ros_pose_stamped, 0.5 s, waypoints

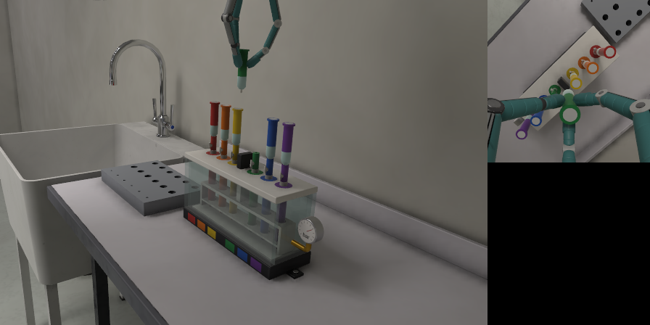R 493 -504 361, 0 6 -100, 100 2 0, 11, tips 0 -11 199, 11 6 198, -11 6 199. Base. Camera -128 -972 411, 77 56 -30, 60 -80 5
pose: {position: {x: 0.4930, y: -0.5037, z: 0.3606}, orientation: {x: -0.698, y: -0.715, z: -0.021, w: 0.020}}
gripper: {position: 0.0114}
thumb: {thumb_x: 0.0000, thumb_y: -0.0114, thumb_z: 0.1987}
index: {index_x: 0.0109, index_y: 0.0062, index_z: 0.1984}
middle: {middle_x: -0.0106, middle_y: 0.0065, middle_z: 0.1986}
base: {forward: 0.0000, left: 0.0000, turn_left: 0.000}

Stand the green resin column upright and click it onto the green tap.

pose: {position: {x: 0.4870, y: -0.5520, z: 0.2729}, orientation: {x: -0.705, y: -0.709, z: -0.022, w: 0.021}}
gripper: {position: 0.0000}
thumb: {thumb_x: 0.0000, thumb_y: -0.0017, thumb_z: 0.1957}
index: {index_x: -0.0021, index_y: -0.0009, index_z: 0.1936}
middle: {middle_x: 0.0039, middle_y: -0.0016, middle_z: 0.1922}
base: {forward: 0.0000, left: 0.0002, turn_left: 0.000}
